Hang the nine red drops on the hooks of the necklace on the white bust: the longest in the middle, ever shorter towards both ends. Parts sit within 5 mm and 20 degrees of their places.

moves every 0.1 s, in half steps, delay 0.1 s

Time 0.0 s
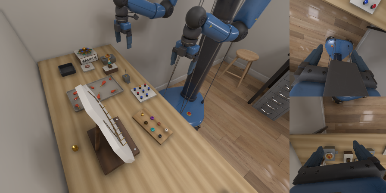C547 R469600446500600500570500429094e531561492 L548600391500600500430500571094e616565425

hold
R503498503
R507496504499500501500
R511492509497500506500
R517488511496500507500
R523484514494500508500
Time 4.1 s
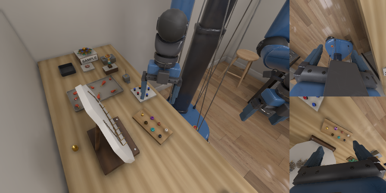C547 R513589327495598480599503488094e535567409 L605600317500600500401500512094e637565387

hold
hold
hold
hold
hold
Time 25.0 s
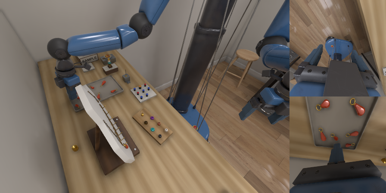C547 R419620352492599492584502446000e495553396 L605600318500600500401500512094e636565387

R504496501514470489500
R503498500507486496500
R503500500503496497500
hold
hold
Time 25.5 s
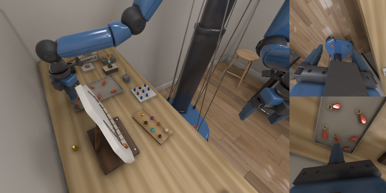C547 R420620352501600500593500464000e489547391 L605600318500600500401500512094e636565387

hold
hold
R501502504500494500520
R506504509499486501500
R508506509499478501500
R507506507500470500500
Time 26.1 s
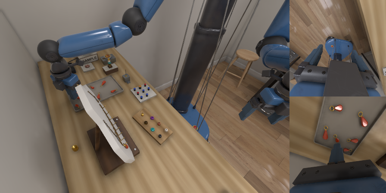C547 R421621353500600500596500471000e489548391 L605600317500600500401500512094e636565387

R503506506500468500500
R504510504500472500500
R503512503500484500500
R501512501500494500500
R501512501
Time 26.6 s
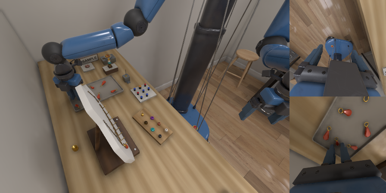C547 R422624354500600500600500493020e491549392 L605600318500600500401500512094e636565387

R501510501
R500506500
R500504500
R500502500
hold
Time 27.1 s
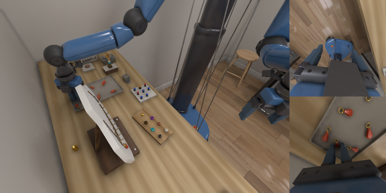C547 R422626355500600500600500493020e490549392 L605600318500600500401500512094e636565387

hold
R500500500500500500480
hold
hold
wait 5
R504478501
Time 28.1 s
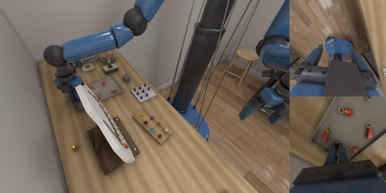C547 R422626355500600500600500493011e490549392 L605600318500600500401500512094e636565387

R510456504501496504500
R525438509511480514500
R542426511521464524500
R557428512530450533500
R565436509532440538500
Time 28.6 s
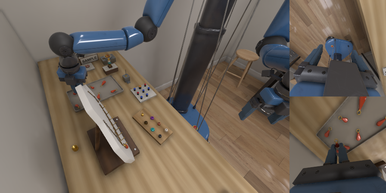C547 R428611356485599508598514513012e501556395 L604600318500600500401500512094e636565387

R565448503534434540500
R562458500535432541500
R559466495532430541500
R558470488530430541500
R559472480528430543500
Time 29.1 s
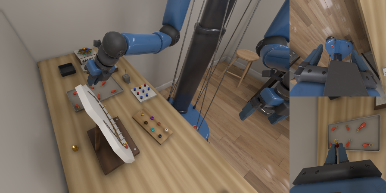C547 R446598356441580512560532574011e528566407 L605600317500600500401500512094e636565387

R562476475525430543500
R565480469525428543500
R568482461524428544500
R571484449521430544500
R571490441520432543500
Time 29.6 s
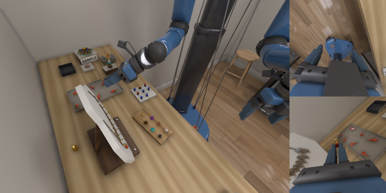C547 R464592348416550479488521597011e544566432 L605600318500600500401500512094e636565387

R554498435517442537500
R533506431511454528500
R507512442507468518500
R487514459506482511500
R483510477503492506500
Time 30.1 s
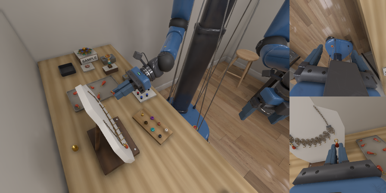C547 R473593332421531448445501584011e544565439 L605600318500600500401500512094e636565387

R492504491
hold
R500498500
hold
hold
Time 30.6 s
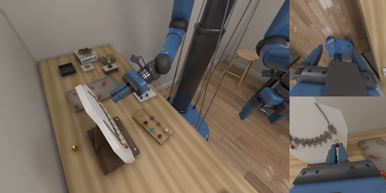C547 R472593330421531446443500582011e544565436 L605600318500600500401500512094e636565387

hold
R489496494
R479494487
R477494486
R482496487499500499500
R486500489
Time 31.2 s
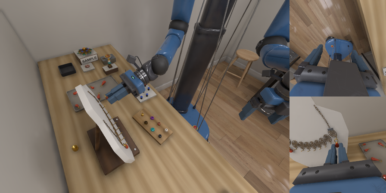C547 R468593327421531446444500583011e544566433 L605600318500600500401500512094e636565387

R487504493
R490506496
R493506496
R494506494
R493506496
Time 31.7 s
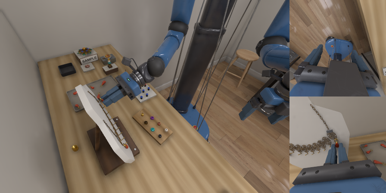C547 R465594325422531446443500582011e543566429 L605600318500600500401500512094e636565387

R494506497499500501500
R494508497497500503500
R497506497499500504500
R499502499499500504500
R499502499
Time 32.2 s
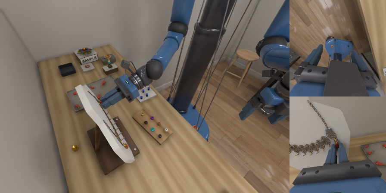C547 R464595324421528446443500582011e542567428 L605600318500600500401500512094e636565387

hold
hold
R499502499500500500510
R499500499500500500508
hold
hold
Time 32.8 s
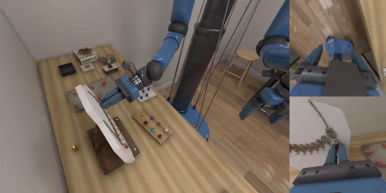C547 R464596324421527445443500582011e542567428 L605600318500600500401500512094e636565387

hold
R499500499
hold
hold
R507498507
R516494513
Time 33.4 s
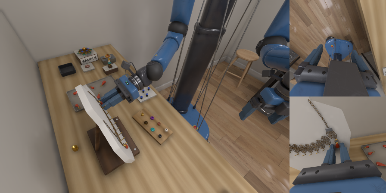C547 R463596324421527445443500582019e542567428 L605600318500600500401500512094e636565387

R524488521
R525480531500502497500
R517478557499516487500
R501480581497530477500
R473492595499544465500
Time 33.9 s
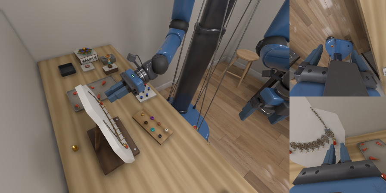C547 R468592332419531450448503585019e545565436 L605600318500600500401500512094e636565387

R449506599502556451500
R439516589504558442500
R439522575506554435500
R440528565505550431500
R442534561502546428500
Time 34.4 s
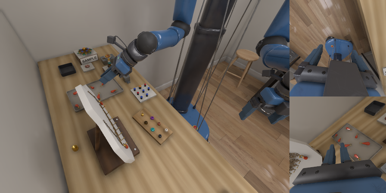C547 R456594357428569489497513599019e544567427 L605600318500600500401500512094e636565387

R440544559497542426500
R440552553493538428500
R452562542492528438500
R466566531490520453500
R482558518493512473500
